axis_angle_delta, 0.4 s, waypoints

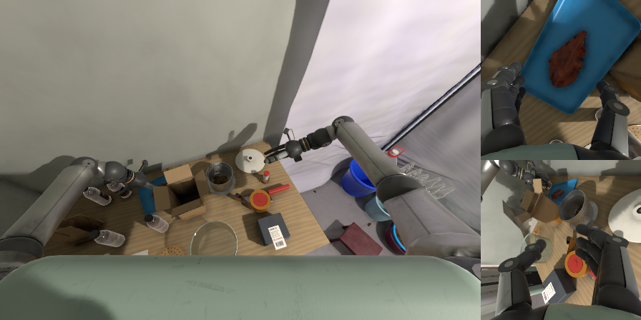R 552 -127 262, -9 87 -49, 73 -28 -63, 48, tips 0 -34 145, 23 32 147, 0 32 147, -23 32 147. L 498 460 101, 23 -12 -97, -45 -89 0, 120, tips 0 70 145, 23 -68 147, 0 -68 147, -23 -68 146. Base. Head 0 54. Camera 128 1 849, 58 0 -82, 0 -100 0

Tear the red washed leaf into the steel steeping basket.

right position: 0.0 0.0 0.0; gripper: 4.8; thumb: 0.0 0.0 0.0; index: 0.0 0.0 0.0; middle: 0.0 -0.1 0.0; ring: 0.0 0.0 0.0
left position: -0.4 -0.2 -2.4; rotation: 0.40 0.82 -0.41 9.2; gripper: 10.4; thumb: 0.0 -0.5 0.0; index: 0.0 1.0 0.0; middle: 0.0 0.9 0.0; ring: 0.0 1.0 0.0
base: 0.0 0.0 0.0
